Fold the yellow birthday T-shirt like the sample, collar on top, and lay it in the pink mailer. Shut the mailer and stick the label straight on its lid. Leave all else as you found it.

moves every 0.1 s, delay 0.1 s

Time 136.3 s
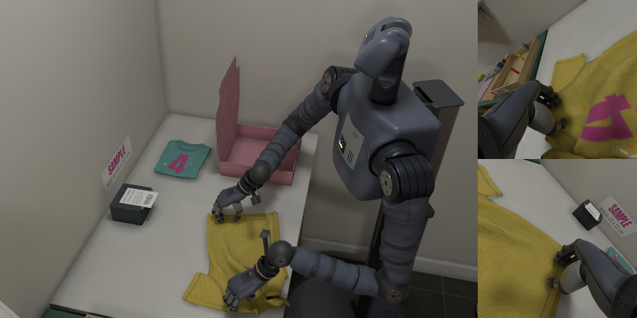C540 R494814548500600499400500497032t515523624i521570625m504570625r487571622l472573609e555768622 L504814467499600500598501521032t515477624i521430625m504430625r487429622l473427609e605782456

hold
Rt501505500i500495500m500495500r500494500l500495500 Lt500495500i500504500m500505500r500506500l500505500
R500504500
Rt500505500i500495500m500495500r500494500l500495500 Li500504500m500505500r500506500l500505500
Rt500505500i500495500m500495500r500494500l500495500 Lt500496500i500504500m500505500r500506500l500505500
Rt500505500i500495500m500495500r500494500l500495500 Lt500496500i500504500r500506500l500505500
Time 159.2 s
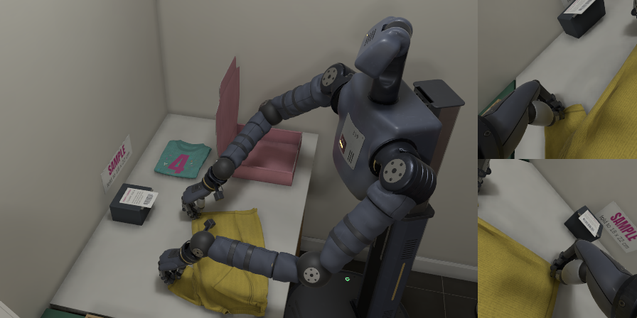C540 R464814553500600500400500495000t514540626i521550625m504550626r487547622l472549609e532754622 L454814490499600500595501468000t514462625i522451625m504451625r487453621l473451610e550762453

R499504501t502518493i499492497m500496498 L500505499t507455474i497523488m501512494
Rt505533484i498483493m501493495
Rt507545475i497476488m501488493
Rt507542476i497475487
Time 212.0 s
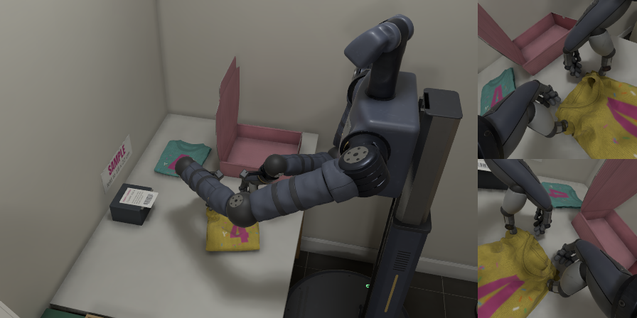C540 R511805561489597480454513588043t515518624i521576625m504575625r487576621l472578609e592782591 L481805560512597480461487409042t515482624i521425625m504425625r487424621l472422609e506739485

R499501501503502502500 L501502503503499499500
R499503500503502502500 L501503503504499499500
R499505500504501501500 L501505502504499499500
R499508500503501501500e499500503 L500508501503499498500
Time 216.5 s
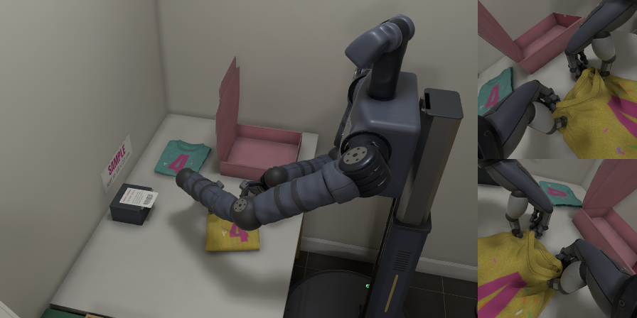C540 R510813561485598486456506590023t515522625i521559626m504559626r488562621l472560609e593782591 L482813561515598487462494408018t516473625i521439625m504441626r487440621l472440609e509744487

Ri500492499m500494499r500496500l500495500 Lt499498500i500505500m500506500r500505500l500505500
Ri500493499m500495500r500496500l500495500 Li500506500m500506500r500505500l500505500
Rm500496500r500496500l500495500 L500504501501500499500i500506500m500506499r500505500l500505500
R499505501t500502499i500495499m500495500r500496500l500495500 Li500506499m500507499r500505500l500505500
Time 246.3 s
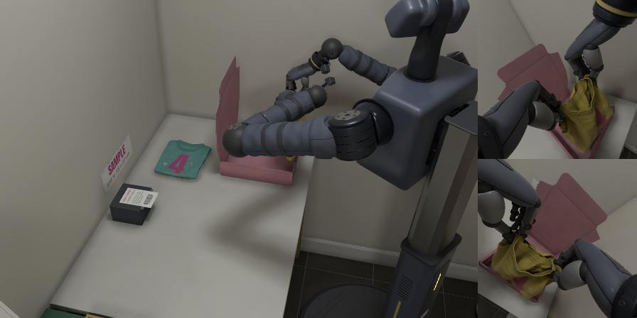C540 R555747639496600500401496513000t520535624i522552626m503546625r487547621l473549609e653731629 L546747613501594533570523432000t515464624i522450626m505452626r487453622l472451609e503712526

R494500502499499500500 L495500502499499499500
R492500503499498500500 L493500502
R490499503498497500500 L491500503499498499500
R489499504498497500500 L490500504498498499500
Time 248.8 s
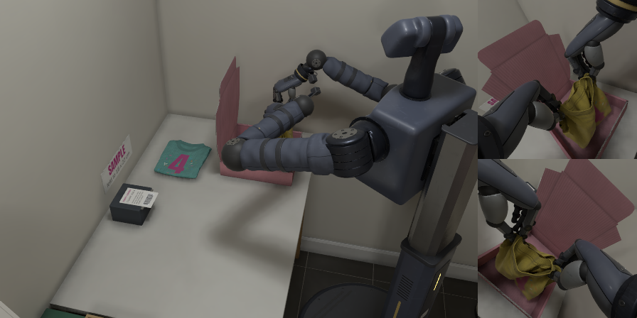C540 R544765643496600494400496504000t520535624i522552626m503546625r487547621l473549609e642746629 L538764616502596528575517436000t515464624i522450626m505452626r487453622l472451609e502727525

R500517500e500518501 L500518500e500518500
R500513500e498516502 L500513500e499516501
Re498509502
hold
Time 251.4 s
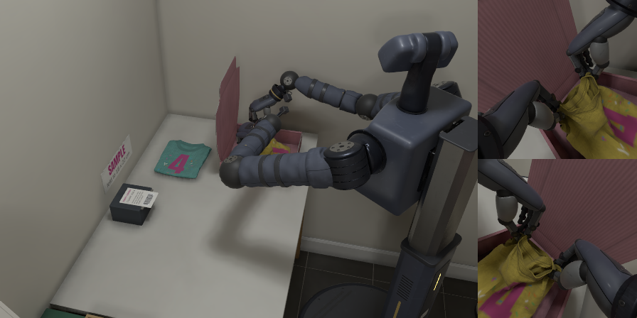C540 R520790649492599487400492496000t520535624i522552626m503546625r487547621l473549609e617748622 L512790623504597523576512436000t515464624i522450626m505452626r487453622l472451609e501737520

R487519504499498501500 L487519504499500499500
R489518503 L488518503499499499500e502502503
R492515502500499501500 L491515502499499499500
R496510501 L495509501
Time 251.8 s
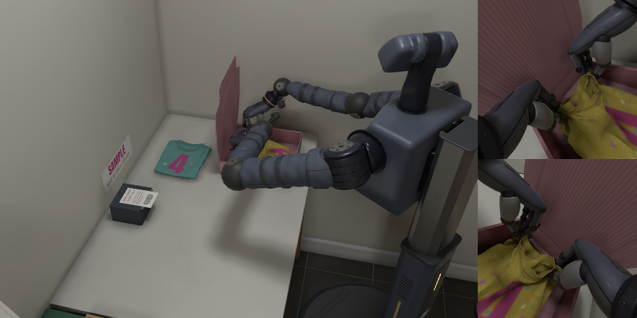C540 R515798650492598485401490493000t520535624i522552626m503546625r487547621l473549609e607743619 L507798624506598521577509436000t515464624i522450626m505452626r487453622l472451609e502739521

R498504500 L498505500
R499502500
L500500500
hold
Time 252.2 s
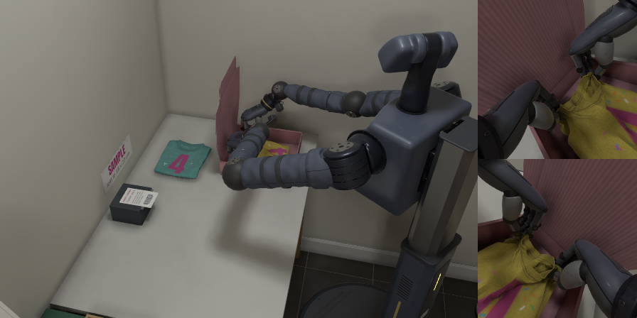C540 R514800651491598485401490493000t520535624i522552626m503546625r487547621l473549609e605742618 L506800624506598521577509436000t515464624i522450626m505452626r487453622l472451609e502739521

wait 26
Ri496473486
hold
hold
hold
hold
hold
hold
hold
hold
hold
hold
hold
hold
hold
hold
hold
hold
hold
L500500500499500500500
hold
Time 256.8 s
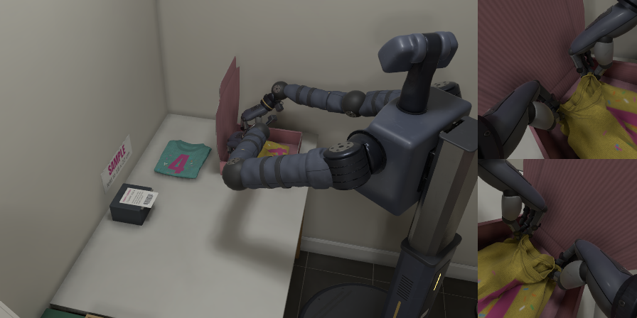C540 R514800651491598485401490493000t520535624i522552626m503546625r487547621l473549609e605742618 L506800624506598520577508436000t515464624i522450626m505452626r487453622l472451609e502739522

R500500501500500501500 L499500500499499501500
L499500499
R500501502501500501500 L499500499499499501500
R499501502501500502500 L498501499499499501500
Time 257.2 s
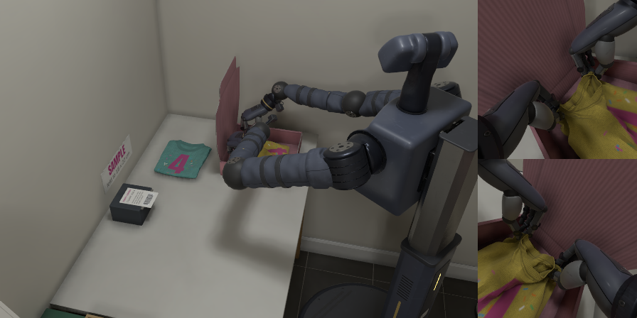C540 R514801651490598486401489493000t520535624i522552626m503546625r487547621l473549609e605742618 L505801624505598519577509437000t515464624i522450626m505452626r487453622l472451609e502739522

R499500502501500502500 L498501499498499501500
R499500502501500502500 L499501499498499501500
R500501503 L499501499499498501500
R500501502501500501500 L499501499499498501500
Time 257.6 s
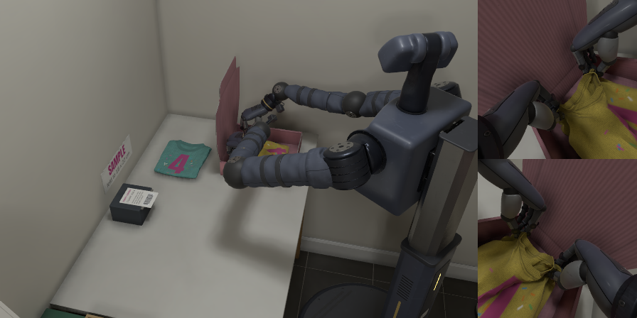C540 R513801652487598487401486493000t520535624i522552626m503546625r487547621l473549609e605742618 L504801624503599517579509439000t515464624i522450626m505452626r487453622l472451609e503739523

R499500501501500502500 L499500499499499501500
R499500502 L498500499499499501500
L499500500499499501500
L500500500
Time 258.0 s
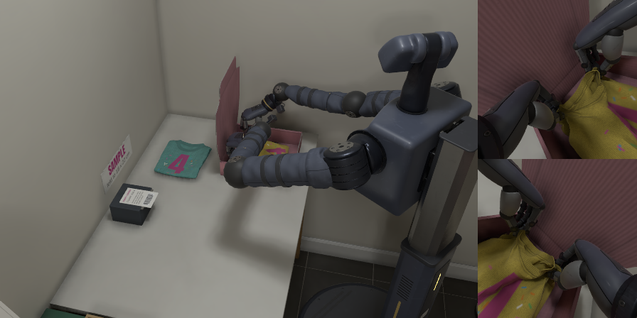C540 R513801653486598488401485492000t520535624i522552626m503546625r487547621l473549609e605742618 L504801623501599516580509440000t515464624i522450626m505452626r487453622l472451609e503739524

hold
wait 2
R500503500e502505501 L500504500e500502501
R500511500e502512501 L500511500e500509501
R500518501e501518500 L500517500e500517500
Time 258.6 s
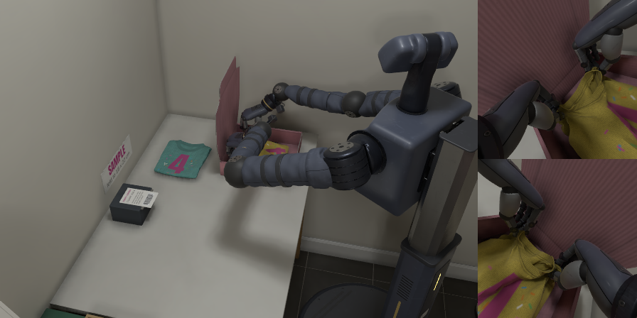C540 R513802653486598488401485492000t520535624i522552626m503546625r487547621l473549609e606744618 L504803623501599515580509440000t515464624i522450626m505452626r487453622l472451609e503741524

R500520501e500520500 L500519500e500520500
R500516500e501518500 L499516500e500517500
R500508500 L500508500e500509500
hold
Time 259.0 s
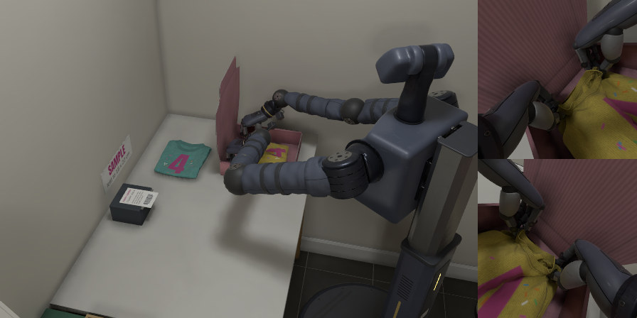C540 R513810653486598488401485492000t520535624i522552626m503546625r487547621l473549609e605751618 L504810623501599515580509440000t515464624i522450626m505452626r487453622l472451609e503748524

R500500499
hold
L500502500
hold
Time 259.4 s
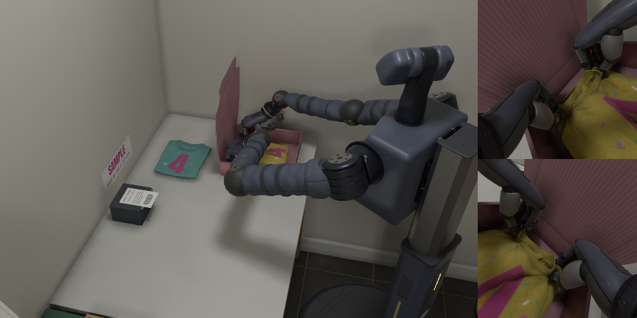C540 R513810653486598488401485492000t520535624i522552626m503546625r487547621l473549609e605751618 L504810623501599516580509440000t515464624i522450626m505452626r487453622l472451609e503748524

hold
hold
Rt500537481i496474487m502491494r500501500l499501500 Lt505462480i496524487m501511493
Rt498525490i498487494m501501498r499508501l498506501 Lt503475489i498511494m500501496r500492501l499493501
Rt496502499i499506500m500511499r499517501l498514501 Lt501500499i499492500m500484501r499484501l499486501
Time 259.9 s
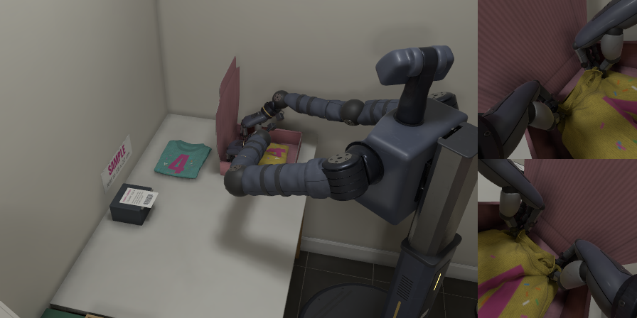C540 R513810653486598488401485492000t520535624i522552626m504547625r487548621l472550609e605751618 L504810623501599516580509440000t515463624i522450626m503453625r487453622l472451609e503748524

Rt495488501i499517500m500522501r500520501l500520500 Lt501514501i499483500m500480500r500482500l500480500
Rt495485501i500518499m500520500r501513500 Lt501517501i500481500m501485499r501483500
Rt496484500i500516497m501515500r501509499l501508499 Lt501518501i500485499m501489499r501491499l501493499
Rt498492500i500505499m500505500l501505499 Lt500512500i500495499m501495500r501495499l501495499
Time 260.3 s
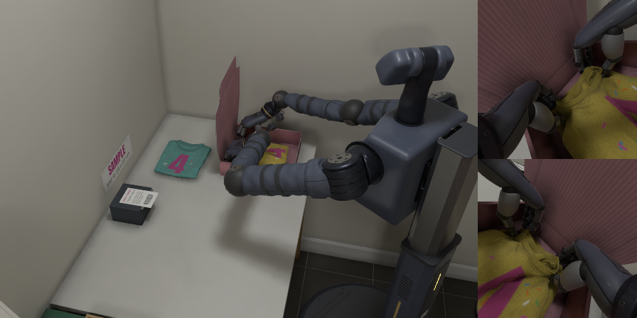C540 R513810653486598488401485492028t516526624i521569626m504569625r487567622l472569610e605751618 L504810623501599515580509440027t515474624i521431626m504433624r487432622l472431610e503748524

Rt499495500 Lr500497499
Ri500497501m500499500 Lt500503501i500499501
Rt500499500 Lt500492500i500501500r500502500l500503500
Rt500501500m500499500 Lt501485499i500503500m500501500
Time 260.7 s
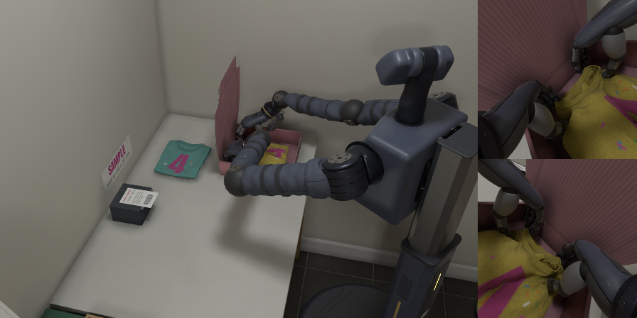C540 R513810653486598488401485492036t514520624i521571625m504571625r488571621l472573609e605751618 L504810623501599515580509440038t515482624i521428625m504429625r488429621l472427609e503748524

Lt501484498i500505499m500502500r500503501
Rt500499500 Lt500491498r500502500l500502500
Rt501506499i500497499m500498499r500494500l500494500 Lm500502500r500503500l500502500
Rt502512498i500493499m500497499 Lt500501500r500503500l500503500
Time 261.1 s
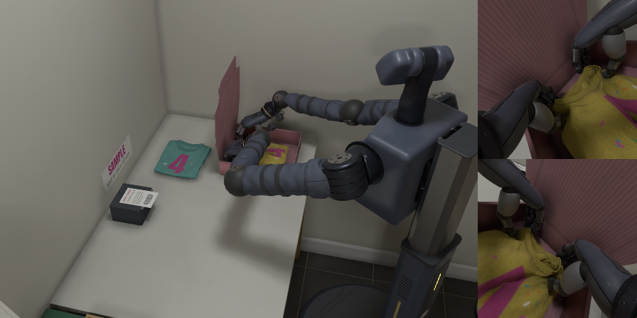C540 R513810653486598488401485492035t514521624i521570625m504570625r488571621l472573609e605751618 L504810623501599515580509440020t516467623i521433625m504431625r488433622l472431609e503748524

Rt502515497i500492498m500496499 Lt500503501i500499500
Rt501510498i500495499r500497500l500497500
R500497500500500501500t500502500i500498500m500498500r500497500l500497500 L500497500
R500494500t499497502i500500501r500497500l500497500 L500493500500500501500r500501500
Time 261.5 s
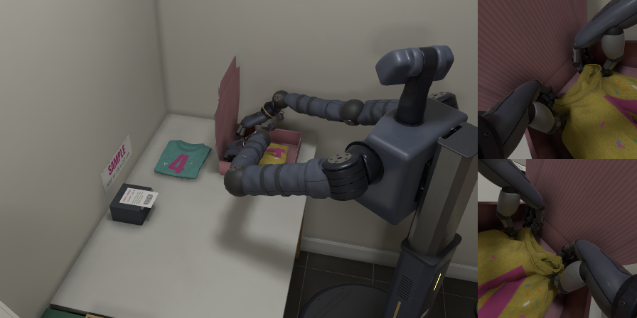C540 R513810653485598488402484492015t516534622i521562624m504566624r488565621l472566609e606751618 L504810623501599515580509440022t515469623i521432625m505432625r488435622l472434609e503748524

R502487500500500502500t499495502i500501501r500497500l500497500 L501485499t500501500
R503479499501501503500m500499500r500497500l500497500 L502477498501500502500t500502501i500499501
R505472500501503503500 L503470496502499504500t500506501m499499501r500497500l500497500
R507467499502505504500r500498500l500498500 L505467492503498505500t500507501i500498501m499497501r500493500l500493500
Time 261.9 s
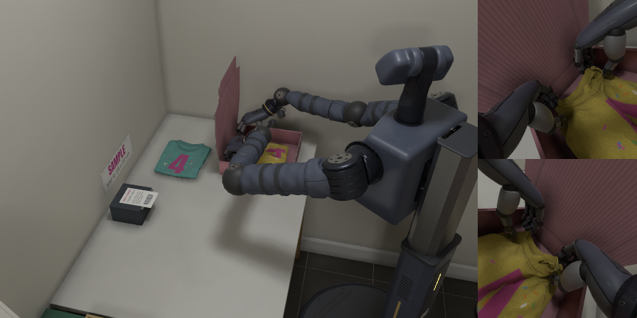C540 R513803653482598489402481493020t515530624i521563625m504565624r488561621l472563609e613756621 L504803623498599517579512440024t515471624i521431625m504432625r488436622l472434609e501745523

R509469499502506505500t500499500 L505469489503498506500i500499500m500498500e492488493
R506482499m500499501 L503482493
R502495500500501501500t500496501i500505501m500504501r500508500l500508500 L501495498
Rt500494501i500507501m500505501r500510500l500510501
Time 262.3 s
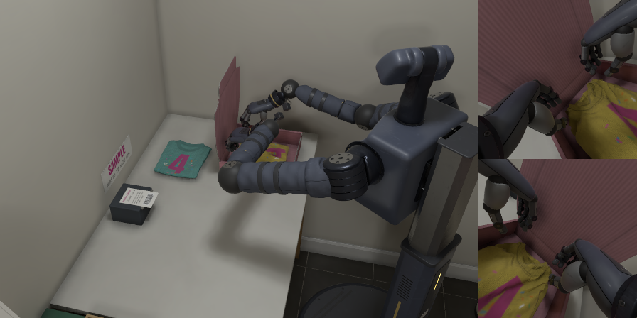C540 R516792653477597492403476499021t515529624i521564625m504565625r488559621l472561609e620759623 L506792620491598520580519443032t515477624i521430625m504430625r488429622l472427609e499741521

R499501500m500505500r500510500l500510500
Ri500503500
Rt500499500
hold
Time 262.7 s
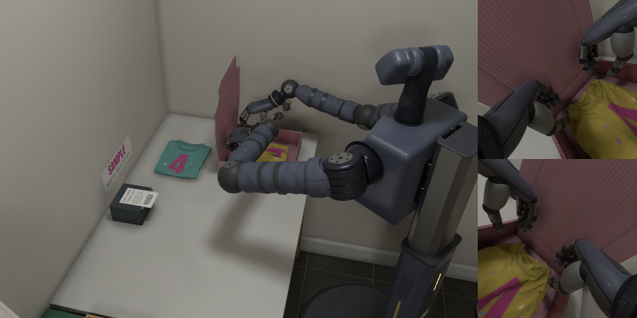C540 R516793653477597492403476499032t515523625i521570626m504570625r488571622l472572609e620759623 L505792620492598519580518443032t515477624i521430625m504430625r488429622l472427609e499741521

hold
R501500500t500506500i500494500m500495500r500495500l500495500 L501500500500501500500
R501500499500500501500 L503500500500503500500
R502500499t500506500i500494500m500495500r500495500l501495500 L506500500500505500500
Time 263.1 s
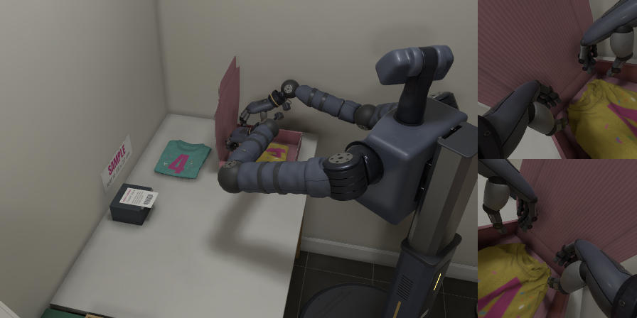C540 R516793653476597492403476499027t515526625i521568626m504568625r488568622l472570609e621760623 L506792620492598520579518442032t515477624i521430625m504430625r488429622l472427609e499741521

R503501498499500502500t500505500i500494500m500495500r500495500l501495500 L508501500500507499500
R503502497499499503500t500504500i500494500m500495500r500495500l500495500 L510502500499510499500
R504502497499499503500t500505500i500494500m500495500r500495500l500495500 L511503500499511499500
R503501497499500503500t500505500i500493500m500495500r500495500l500495500 L511503501499511499500
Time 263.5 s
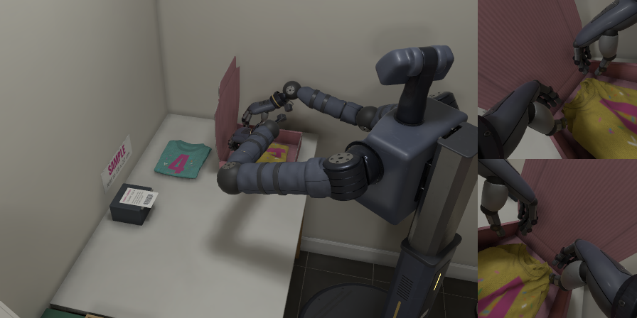C540 R517793652473596491404473499014t515532625i521560626m504562625r488562622l472564609e623762622 L510793620495598519571517432032t515477624i521430625m504430625r488429622l472427609e498741519

R503503496499500502500t500505500i500494500m500495500r500495500l500495500 L511504501499511499500
R503503495499499502500t500505500i500493500m500495500r500495500l500495500 L512504501500512499500
R503503496499499503500t500505500m500495500r500495500l500495500 L511505501500512499500
R503504496499500503500t500505500m500495500r500495500l500495500 L510506501499511499500
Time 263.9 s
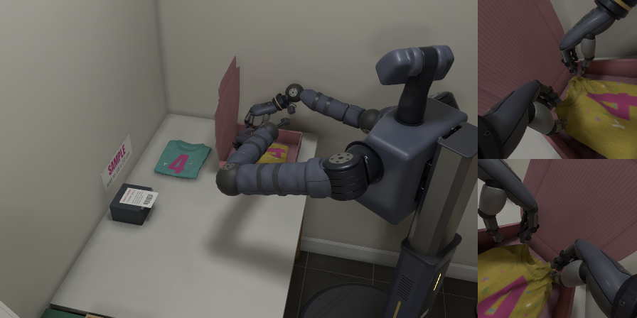C540 R518794650470595490405469499001t515538625i521553626m504555625r488556622l472558609e625765621 L515795620500598519559516420032t515477624i521430625m504430625r488429622l472427609e497741517

R503504495499500503500t500505498i500496498m500498499r500496500 L510506501499511498500e498496499
R504505494498500503500t502518493i499490496m500495498 L511506502499511499500e498495500
R504506494498500503500t502522490i499487494m500495497 L512507502499511499500
R503507493499500503500t502512496i499492497m500498499 L513509502499511499500
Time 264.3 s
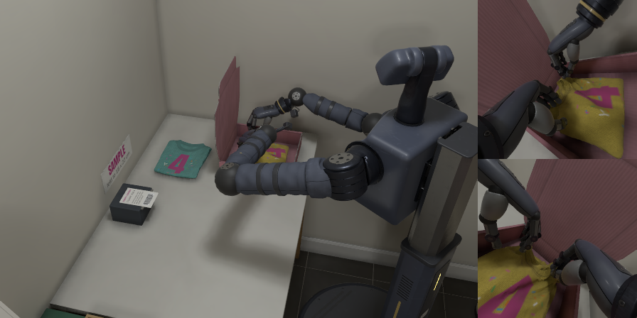C540 R519796648465593488406465499000t515543623i521551626m504551624r487551622l472553609e628768620 L520798621505598517545513411032t515477624i521430625m504430625r488429622l472427609e497740518

R503509493499500503500t501501500i499497499m500501501 L511509503499511499500
R502511494498500503500 L509512502499511499500
R501511496498501503500i499497499 L506515502498511500500
R499510498499501502500 L503519501497507500500
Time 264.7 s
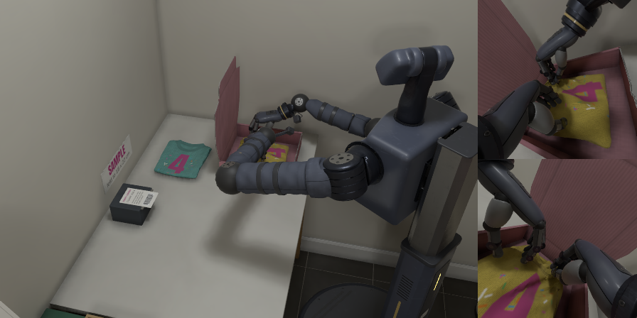C540 R520800645461591486408461500000t514543624i522552626m504552625r488551622l472553609e631772617 L524803622508599514529511405032t515477624i521430625m504430625r488429622l472427609e498740519

R497509500499501502500 L501521501497502500500
R497506501 L501518500498500500500
R498504500500501501500t501502499 L501511500499500501500
Rt501509497i499491497m500498499r500496500l500496500
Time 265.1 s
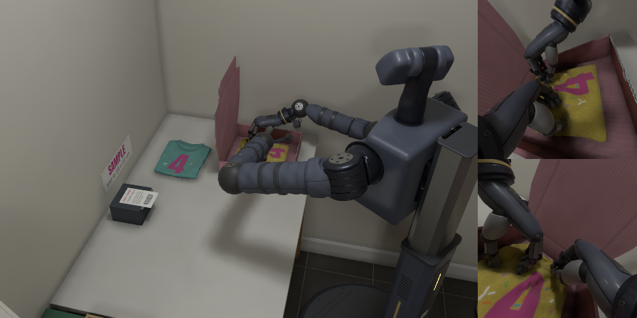C540 R519804645459590485409458502000t514543624i521552626m504552625r488551622l472553609e630773615 L525810622509599510525508403032t515477624i521430625m504430625r488429622l472427609e499743521

Rt503524489i498483493m501494497 Lt499500500
Rt506537478i497475487m501491494
Rt507536477i497475487m501490494
Rt507534478
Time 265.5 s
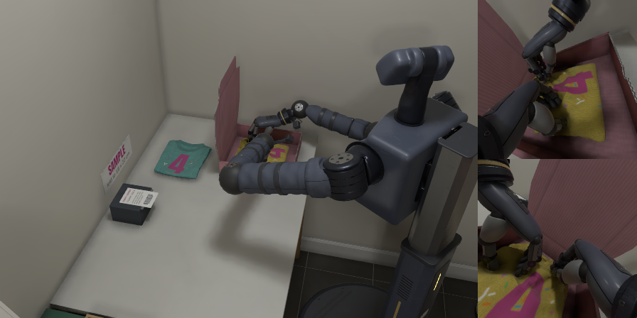C540 R519804645458590486409458503000t513547622i521549625m505551625r487547622l472550609e630773615 L525811622508599510525507403031t515476624i521430625m504430625r488429622l472427609e500743521

Rt507532480 Lt499501500m499499501
hold
L499502500
hold
Lm500499500
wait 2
Li501499500
Lm501499501
Lt499501501
hold
Lm500499500
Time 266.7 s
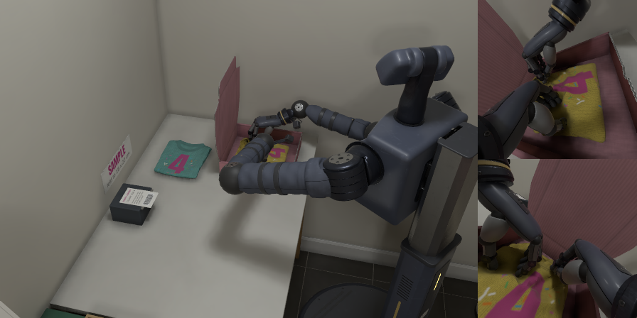C540 R519804645458590486409458503000t513548622i521549625m505552625r488547622l472549609e630773615 L525811622508599510525508403032t515477625i522429625m504430626r488429622l472427609e500743521

Lt499501500i499500500
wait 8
Li500501500m499500500
hold
hold
Lt499501499
Lm500499500
Li501500500
Lt499501500
hold
Lt499501501
Lm501499500
Li500499500
hold
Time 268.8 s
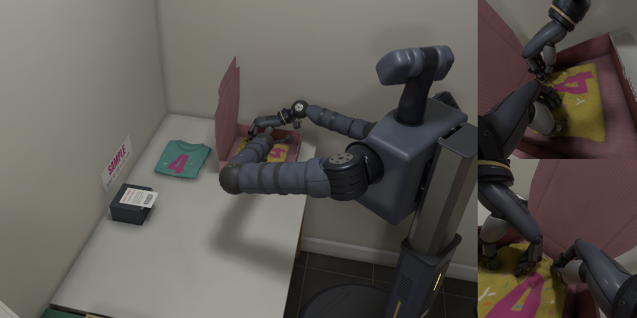C540 R519804645458590486409458503000t513548622i521549625m505552625r488547622l472549609e630773615 L525811622508599510525507403033t515477624i521429625m504429625r488429622l472427609e500743521

Li499499500
Lm500500501
Lt499501500
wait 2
Lm499499500
R499500500
R498501501
R496502501 Li500500501
R494503502500501500500 Lt499500501
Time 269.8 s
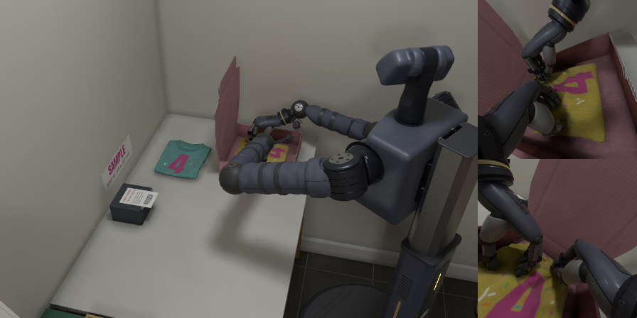C540 R519804645458590486409458503000t513548622i521549625m505552625r488547622l472549609e629773615 L525811622508599510525508403033t515477624i521429625m504429625r488429622l472427609e500743521

R492504503
R490505504
R489506504500501500500 Li501500499
R489507505
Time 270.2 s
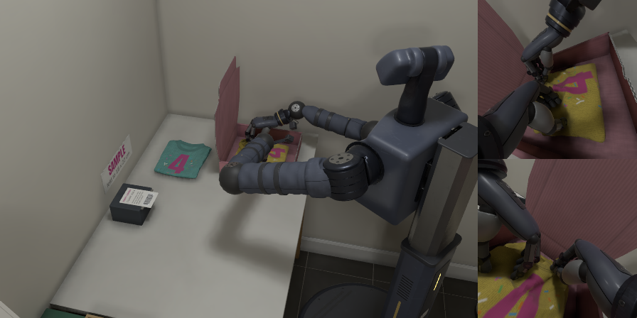C540 R515806647458590486409458503000t513548622i521549625m505552625r488547622l472549609e624771615 L525811622508599510525508403032t515476625i521430626m504429625r488429622l472427609e500743521

R489506505501501500500 Lt499501499m501500500
R490506505501501501500
R490506505500501501500
R491506505
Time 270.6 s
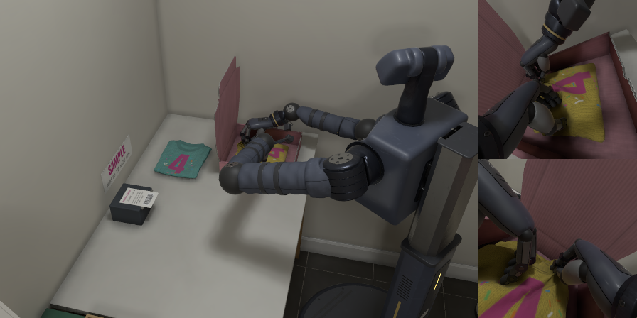C540 R510809649457589487410457505000t513548622i521549625m505552625r488547622l472549609e618768614 L525811622508599510525507403032t515477624i521430625m504430625r488429622l472427609e500743521

R493505504500501500500
R496504503
R498503501500501500500 Li499501500
hold
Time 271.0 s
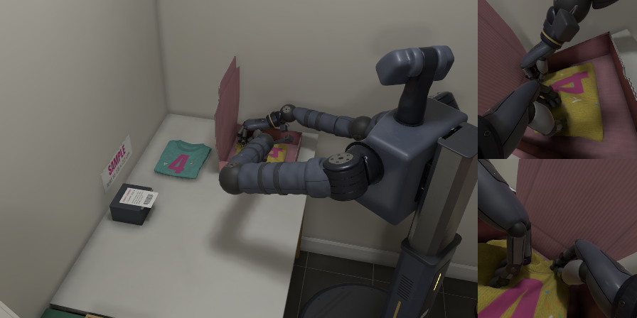C540 R508810650457589487410457506000t513548622i521549625m505552625r488547622l472549609e614766614 L525811622508599510525508404032t515477624i521429625m505430625r488429622l472427609e500743521

R499501500
Lm499500501
Lt499501501
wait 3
Lt499501500i501501501
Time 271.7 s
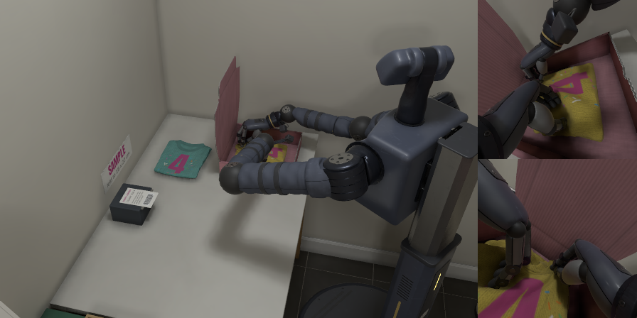C540 R508810650457589488410457506000t513548622i521549625m505552625r488547622l472549609e614766613 L525811622508599510525508404032t515477625i520430625m504430626r488429622l472427609e500743521

R500497501 L500498499m500500499
R501492501 L500492498e497492500
R502485500 L499482498
R503478499500500501500 L499473497500500499500i500500499
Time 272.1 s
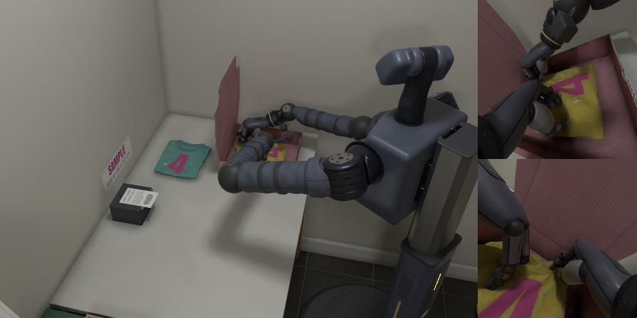C540 R508807650457589488410457506000t513548622i521549625m505552625r488547622l472549609e616766614 L525807622508599510525507404032t514477625i521431626m504430625r488429622l472427609e498740521

R505474500497502502500 L499470495502498497500t500500499
R505474500493504504500 L497471493505496495500
R505477502491506505500 L496475491507494492500t501499500
R505480502490506506500 L495478490508494491500
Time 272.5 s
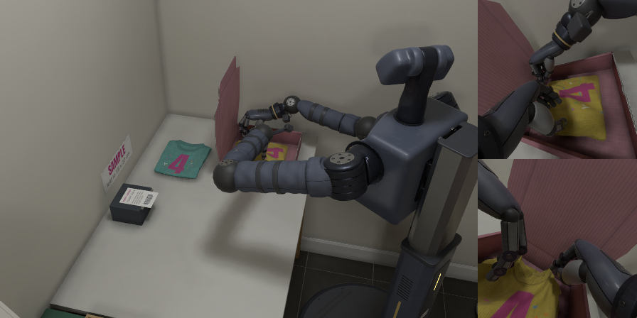C540 R510796650451586483413453515000t513548622i521549625m505552625r488547622l472549609e621768616 L524794619515598517531511406032t514477624i521430625m504430625r488429622l472427609e495737514

R506482503489507506500t507529483i497481490m500490495r500504500l500503500 L494482490509494491500
R506484503489507506500 L493484489509493491500e495503474
R506487503489507506500i497481490 L492487487509493490500e496503473
R506489503489507506500t506528483i497482490 L492490487509494490500
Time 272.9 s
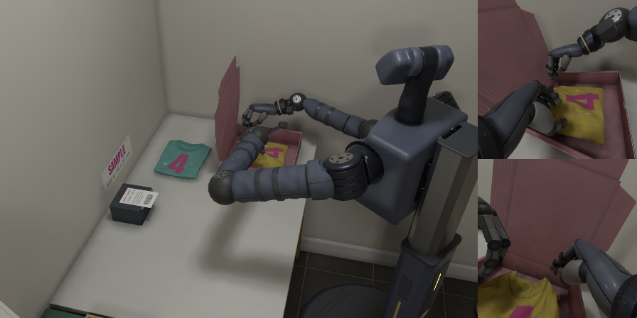C540 R512789651442577475420450532000t513548622i522549625m505552625r488551622l472552609e626771615 L521787615525591532543519412031t515476625i521430625m504430625r488429622l472427609e492738502

R506493504490506506500t504521488i498486493m499493496 L493494487508494491500
R505496504492505505500t503514493i499490496m498496498 L493496488506495493500
R503499502494504503500t503505497i502493498m498498499 L494498492504496495500
R502499502496502502500t503497500i505498500m499500500 L497499495503498497500
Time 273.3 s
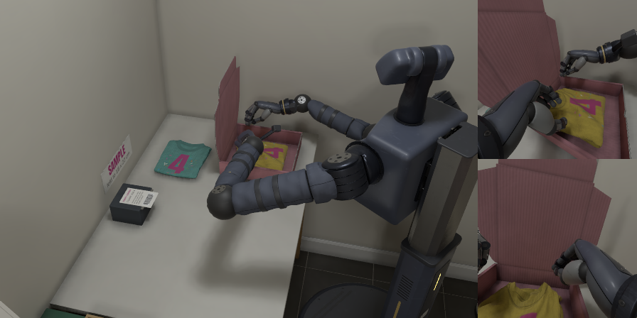C540 R514786653434570471426449544000t512548621i522551626m503553625r488551622l472552609e628774613 L519784610532585542552522417031t515476625i521430625m504430625r488429622l472427609e492741493

Rt501495500
hold
Rm501500500
Rt501500500
Rl500501500 L500500499500499500500
